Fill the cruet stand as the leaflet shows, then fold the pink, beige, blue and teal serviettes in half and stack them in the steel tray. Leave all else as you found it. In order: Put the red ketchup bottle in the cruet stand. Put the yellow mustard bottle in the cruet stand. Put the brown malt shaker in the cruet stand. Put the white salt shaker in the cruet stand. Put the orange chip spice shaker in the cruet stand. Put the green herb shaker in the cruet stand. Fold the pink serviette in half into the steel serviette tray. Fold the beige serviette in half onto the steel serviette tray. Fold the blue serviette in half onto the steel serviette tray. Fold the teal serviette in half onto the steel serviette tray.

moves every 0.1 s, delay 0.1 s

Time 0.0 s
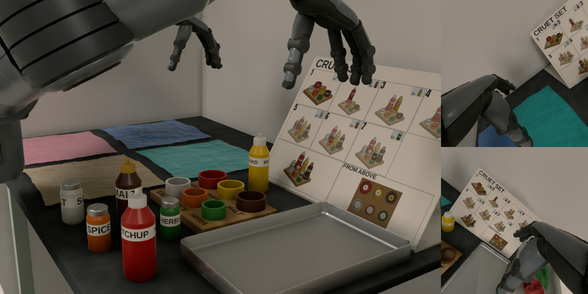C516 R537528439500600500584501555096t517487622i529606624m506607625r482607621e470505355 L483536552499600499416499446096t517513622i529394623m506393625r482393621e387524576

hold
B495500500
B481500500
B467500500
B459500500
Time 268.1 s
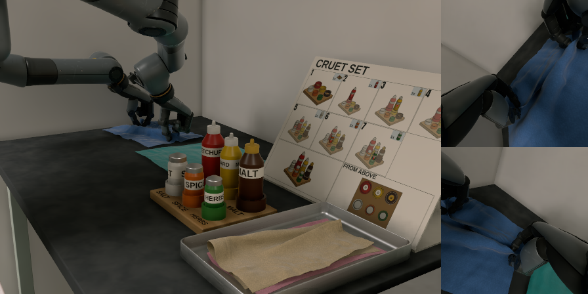C516 R463594596485599505576508565000t518540620i524554621m506544572r487541563e468504498 L438592632497599515416506447000t517461621i524446622m506456571r487460563e356536550

Ri499490496m500500497r500500497 Lt502487496i499511496m500500497r500500497
R501500501500500499500t501511496i499489496m500500497 Lt502487495i499512495m500500497
Rt501512496m500500497r500501497 Lt502486495i499513495m500500497r500499497
Ri499488495m500500497 L499502499m500500497
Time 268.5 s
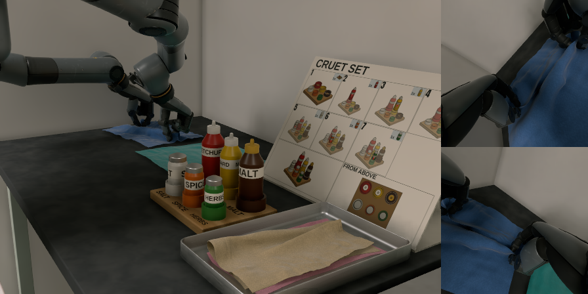C516 R464594596486599506576507565000t517541621i524554622m506544567r487541559e468504498 L438592632496599514416505447000t517461622i524446622m506456566r487459559e356536551

R500501500t502513496i499488495m500500497r500501498 Lr500499498
Rt502513495i499487494r500501498 Lt502485494i499514494m500499498r500499498
Rm500501498 L500502500r500499499
Rt502513495r500501499 Lr500499499
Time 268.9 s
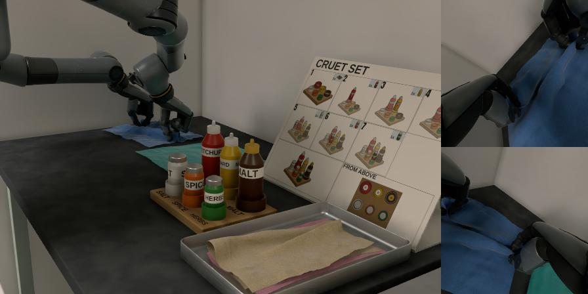C516 R464594596486599506576506565000t517541621i524554622m506545563r486543556e468504498 L438592632497599514416505447000t517461622i524446623m506455563r486457556e356536551

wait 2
R500500500 L500501500
R500499500 L500500500
R501497500 L500499499
R501496500 L500497499t501487496i499511496
R500496500 L500496499t501493498i500505498
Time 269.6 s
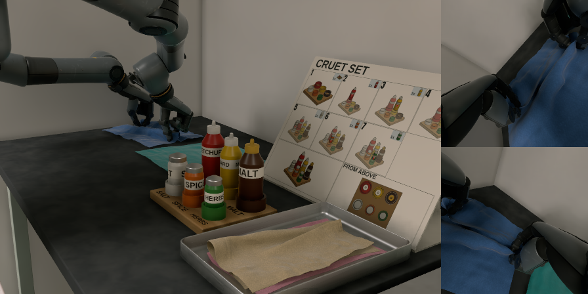C516 R464593596486599506576507565000t517541621i524554622m506545563r486543556e469503498 L438592631496599514416504446000t517461622i524446623m506455563r486457556e356536551

R499495500 L500495500t501495499i500504499
R499495500 L500494500
R500494499 L500494500
R500494499 L500494499t501494498
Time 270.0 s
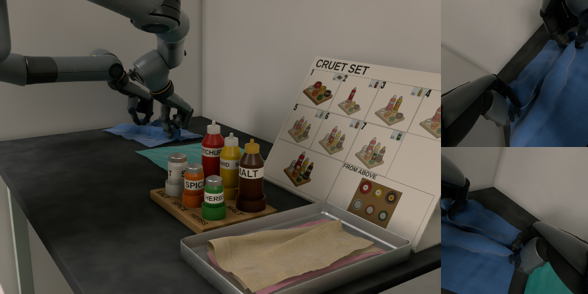C516 R464591596486599506576507565000t516541621i524554622m506545563r486543556e470502498 L438589631496599514416504447000t516461622i524446623m506455563r486457556e355536551

R501494500 L500494499
R500495500 L500494500
R500495499 L500495500
R500496499 L501496500
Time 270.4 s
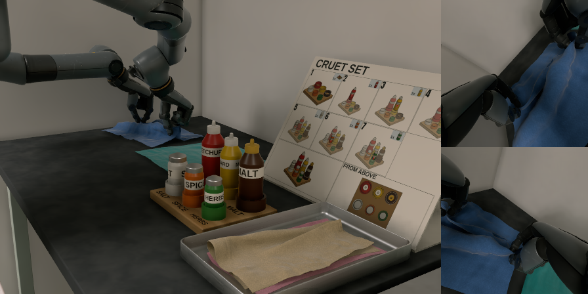C516 R464589595486599506576507565000t516541621i524554622m506545563r486543556e471501497 L438587631496599514416504447000t516461622i524446623m506455563r486457556e355536551

R500496500 L501497499
R500497500 L500497499
L500498499
L500499500500499500500
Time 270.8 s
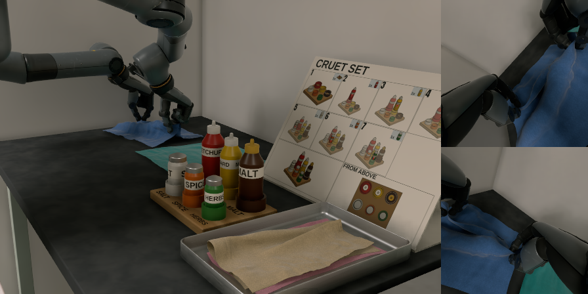C516 R464587595486599506576506565000t516541621i524554622m506545563r486543556e471500497 L438586631496599514416505447000t516461622i524446623m506455563r486457556e355536551

L500500500
hold
hold
R500499499 L500499499
R499497499 L500498499
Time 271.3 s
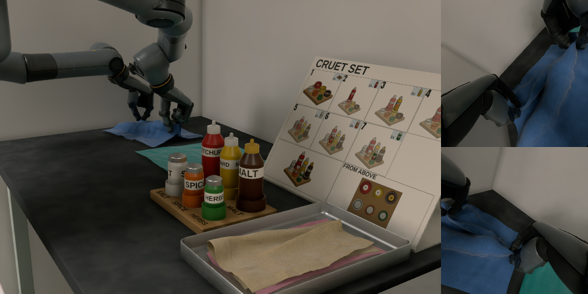C516 R464587595486599506576507565000t516541621i524554622m506545563r486543556e471500497 L439585631496599514416505446000t516461622i524446623m506455563r486457556e355536551

R500496499 L500496499
R500496498 L500495500
R499495498 L500495500
R499494498 L501494500
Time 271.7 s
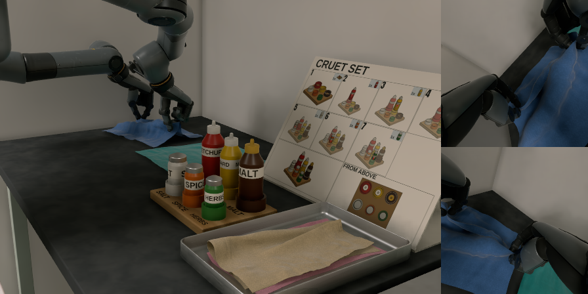C516 R464586595486599506576506565000t516541621i524554622m506545563r486543556e473499497 L439584631496599514416504446000t516461622i524446623m506455563r486457556e354536551

R500493499 L501493499
R500493499 L500493499
R500493499 L500493499i500505498
R499493499 L500493500
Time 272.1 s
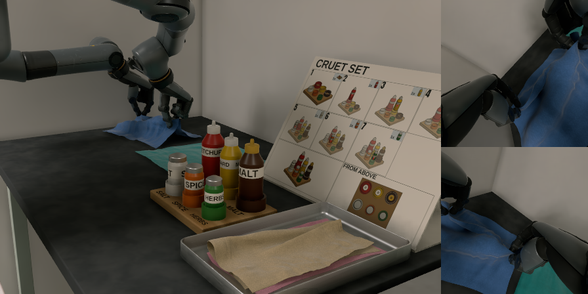C516 R464583594486599506576506565000t516541621i524554622m506545563r486543556e474497496 L439581630496599514416504446000t516461622i524446623m506455563r486457556e354536551

R499493499 L501493500
R500494498 L500494499
R500495498 L500495499
R499495498 L500495499
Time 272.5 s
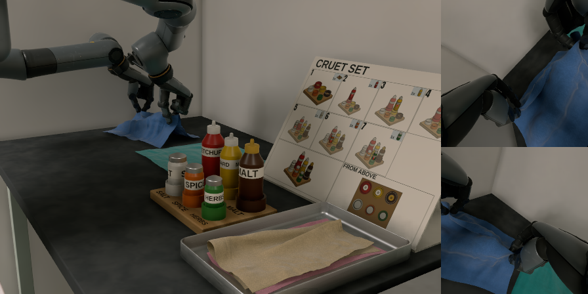C516 R464580594486599506576506565000t516541621i524554622m506545563r486543556e475495495 L439578630496599514416504446000t516461622i524446623m506455563r486457556e354536551

R499496499 L501495499
R500496499 L500497500
R500497499 L500498500
R500498499
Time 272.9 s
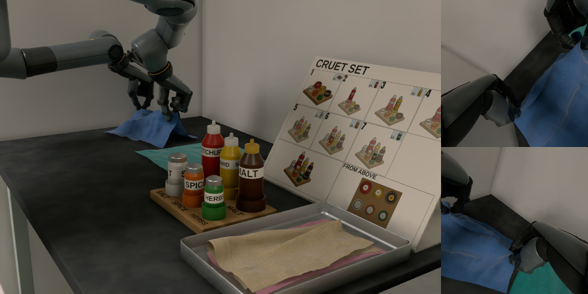C516 R464578593486599506576506565000t516541621i524554622m506545563r486543556e476494495 L439577630496599514416504446000t516461622i524446623m506455563r486457556e354536552

L500499499
hold
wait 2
R500499499 L500499500
R499498499501500499500 L500498500
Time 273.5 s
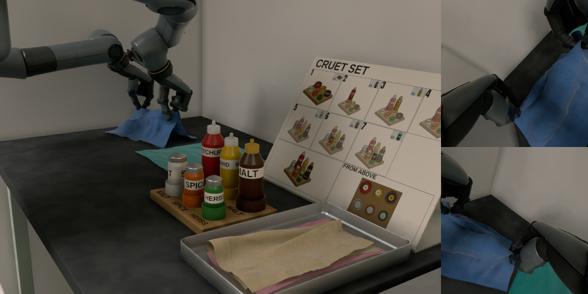C516 R464578593486599506576506565000t516541621i524554622m506545563r486543556e476494495 L439577630496599514416504446000t516461622i524446623m506455563r486457556e354536552

R500496499 L500496499
R500495499 L500495499
R499494499 L500494499
R499494499501500499500 L500493499
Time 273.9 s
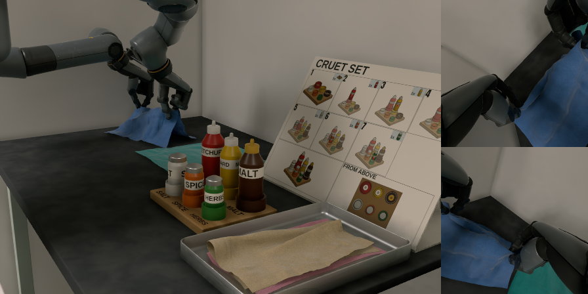C516 R464576593487599507576505565000t516541621i524554622m506545563r486543556e477493494 L439575630496599514416504446000t516461622i524446623m506455563r486457556e354536552

R499493499 L500492499
R499491499501500499500 L500491499
R500489498501500498500 L500490499
R500489498501500498500 L500489498
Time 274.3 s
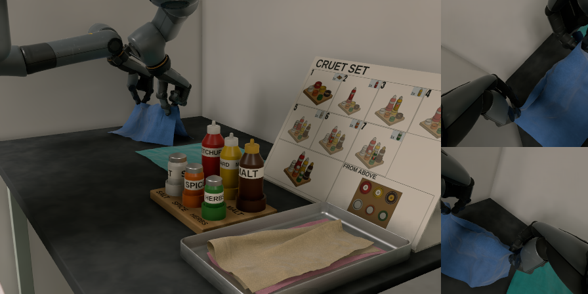C516 R463573592489599509576503565000t516541621i524554622m506545563r486543556e479490493 L439571629496599514416505446000t516461622i524446623m506455563r486457556e353536552

R499488498501500498500 L500488498
R499487498501500498500 L500486498
R499485497502500498500 L499486497
R499485496502500498500e506494494 L499485497
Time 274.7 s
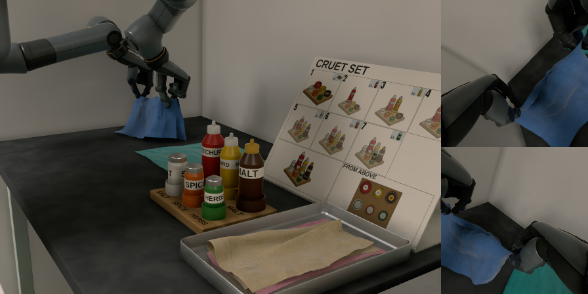C516 R463568591492599511576499565000t516541621i524554622m506545563r486543556e480486492 L439566628496599514416505446000t516461622i524446623m506455563r486457556e353535553

R498485495501500498500 L499485496
R498486495501500498500 L499485495500500499500
R497485495501501498500 L499486495501500499500
R497486494501501498500 L498486495501501499500
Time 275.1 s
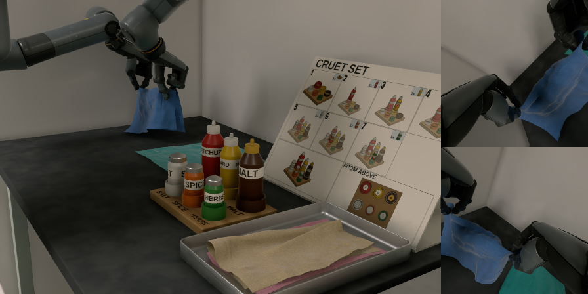C516 R463561589495599513576495565000t516541621i524554622m506545563r486543556e482483490 L439560626497599514416505446000t516461622i524446623m506455563r486457556e352535553

R496486493501501498500t503513495 L498486494501501499500
R497487492 L498486493501501498500
R496487492501501499500i499486494 L498486492
R496486492501501499500 L497487492500501499500
